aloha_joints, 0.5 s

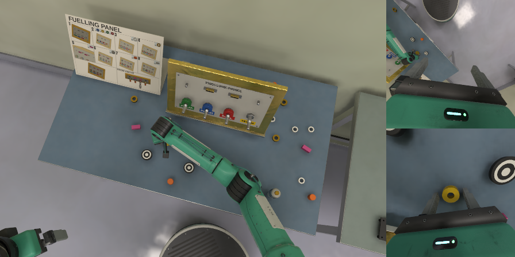R joints 45 9 -44 58 34 -90 39, 688 -125 15, -1 -1 -100, 17 99 -1, 60. L joints 152 46 -116 107 134 -99 55, 441 239 633, 0 0 -100, 0 100 0, 110. Torso joints 808. Base. Camera 371 -102 1324, 24 -11 -97, -42 -91 0
[2.651, 0.806, -2.032, 1.871, 2.345, -1.733, 0.956, 1.00, 0.777, 0.152, -0.760, 1.010, 0.590, -1.576, 0.687, 0.55, 0.808, 0.000, 0.000, 0.000]

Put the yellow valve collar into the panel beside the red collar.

[2.651, 0.806, -2.033, 1.871, 2.345, -1.733, 0.956, 1.00, 0.779, 0.151, -0.760, 1.007, 0.589, -1.575, 0.685, 0.20, 0.808, 0.000, 0.000, 0.000]
